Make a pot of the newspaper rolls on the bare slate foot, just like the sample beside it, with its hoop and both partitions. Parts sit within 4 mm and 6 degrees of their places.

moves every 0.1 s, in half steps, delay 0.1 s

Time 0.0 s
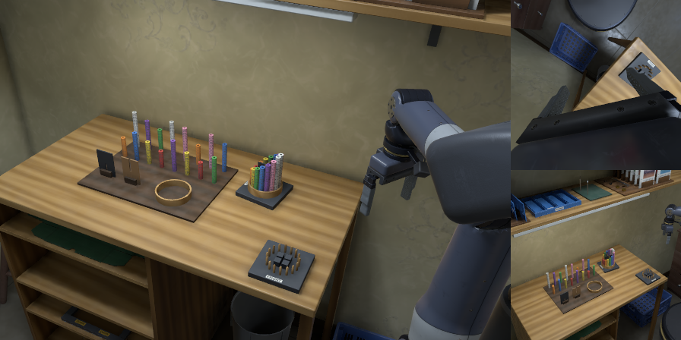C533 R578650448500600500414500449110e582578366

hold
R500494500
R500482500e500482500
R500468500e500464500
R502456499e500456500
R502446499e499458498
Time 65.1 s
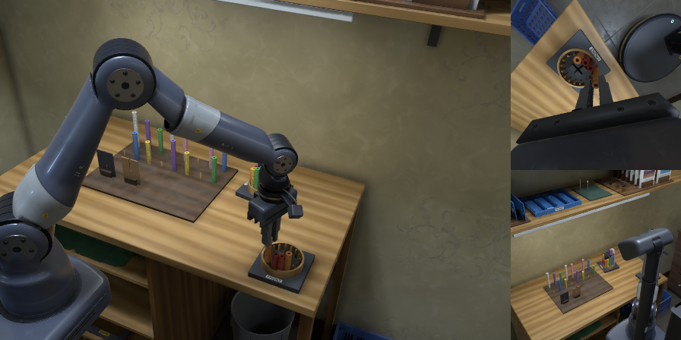C533 R516678449500600500431500428013e449573430

hold
hold
R505506502
R511510506
R509512505
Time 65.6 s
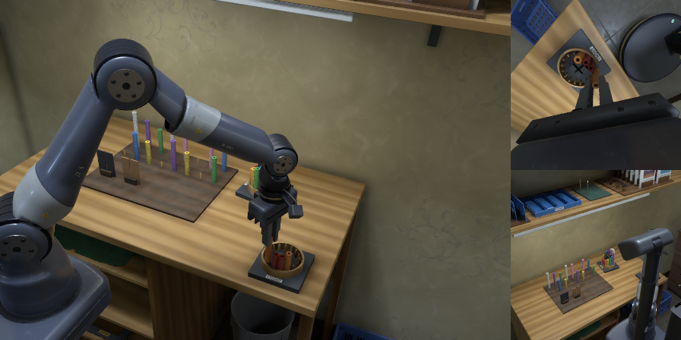C533 R517679450500600500431500428013e449574431

R503512501
R500512500
R500510500
R500506500
hold
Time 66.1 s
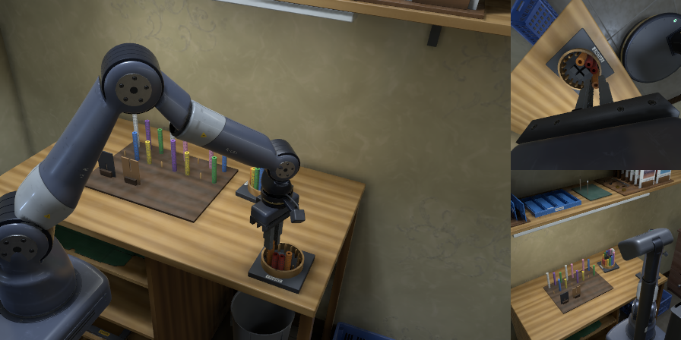C533 R518683450500600500431500428013e452576432

hold
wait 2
R497512499
R497522499
R497522499
R499514498
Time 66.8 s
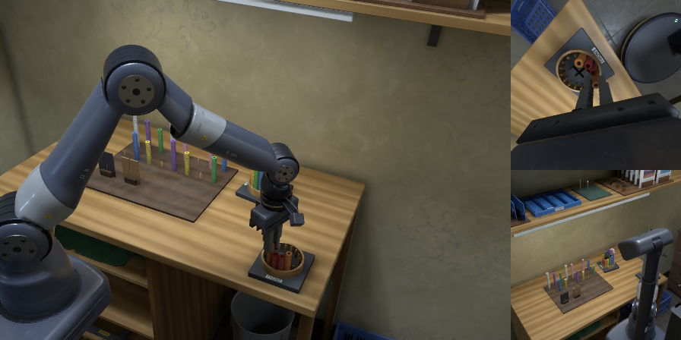C533 R517686450500600500431500428013e453577432

R499506498
R497502499500500500515
hold
hold
hold
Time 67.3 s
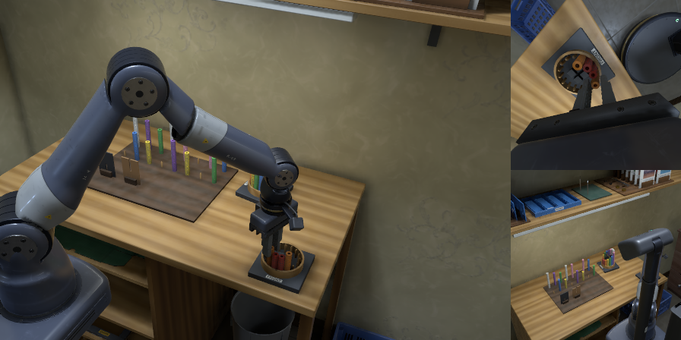C533 R517687450500600500431500428028e454577432

R498496501
R499482503
R494470507500502500500
R476472527500506500500
R457482550500510500500
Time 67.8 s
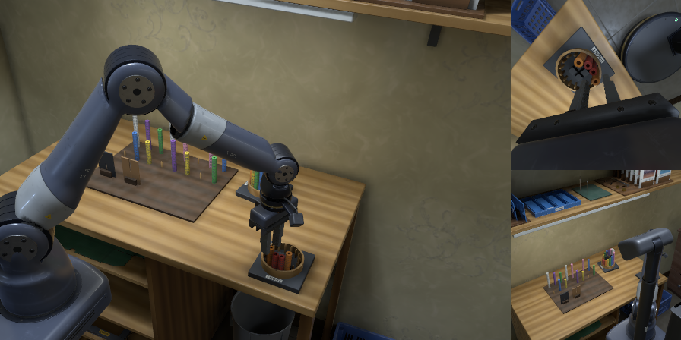C533 R517684451500600500430500428028e452576432

R443486568500514500500
R434488578500518500500
R432492582500520500500
R432494582501520502500
R430494582501522502500
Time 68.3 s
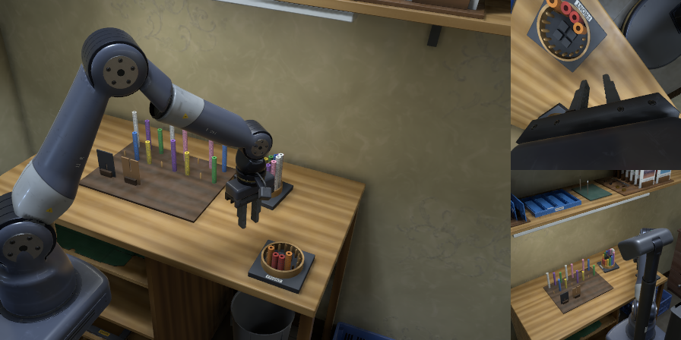C533 R500680471500600499420500441028e441571441

R432494582502522499500
R432494582502522499500
R430494584501522502500
R432494583501522502500
R432494582501522502500
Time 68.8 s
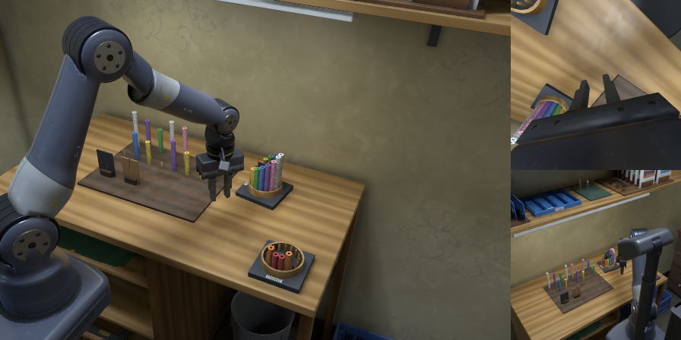C533 R483679492500600499410500457028e433570448

R432494582500522500500
R432494582502522499500
R432494582503522501500
R433494579501522502500
R432496582500522500500
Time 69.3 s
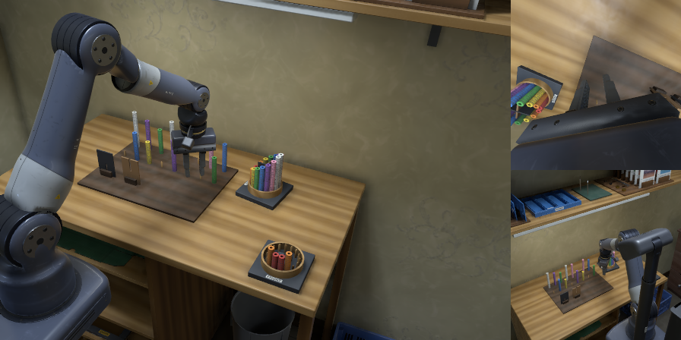C533 R464678515500600500403500477028e426571458

R432494582500522500500
R433494581501522502500
R433494579503522501500
R433496579502522499500
R432496582500522500500
